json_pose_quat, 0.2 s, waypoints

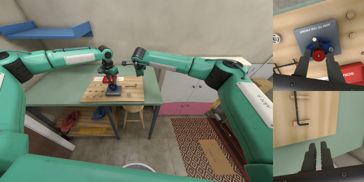R 719 61 148, 50 6 -87, 82 28 49, 10. L 644 248 118, 0 0 -100, 31 95 0, 32. Camera 138 11 536, 71 8 -70, 11 -99 0
{"right": {"position": [0.719, 0.061, 0.148], "rotation": [0.189, 0.574, 0.777, 0.178], "gripper": 0.010}, "left": {"position": [0.644, 0.248, 0.118], "rotation": [0.000, -0.157, -0.988, 0.000], "gripper": 0.032}}

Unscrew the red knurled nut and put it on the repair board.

{"left": {"position": [0.644, 0.249, 0.118], "rotation": [0.001, -0.048, -0.999, 0.001], "gripper": 0.019}}
